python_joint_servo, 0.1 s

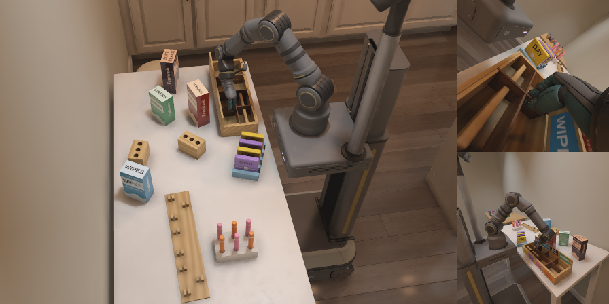R joints 43 37 -5 105 33 76 -155, 323 -167 50, 1 13 -99, 4 99 13, 0, tips 13 34 104, 18 43 106, 4 45 105. Torso joints 575. Base. Camera 539 1170 1373, -10 -64 -76, -99 14 1
arm.servo_j([0.753, 0.640, -0.091, 1.838, 0.581, 1.331, -2.708])
arm.gripper.move(0.000)
arm.move_thumb(0.013, 0.034, 0.104)
arm.move_index(0.018, 0.043, 0.106)
arm.move_middle(0.004, 0.045, 0.105)
torso.move(0.575)
base.move(0.000, 0.000, 0.000)

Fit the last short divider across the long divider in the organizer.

arm.servo_j([0.752, 0.648, -0.089, 1.834, 0.583, 1.327, -2.709])
arm.move_thumb(0.015, 0.046, 0.099)
arm.move_index(0.017, 0.035, 0.102)
arm.move_middle(0.004, 0.042, 0.103)
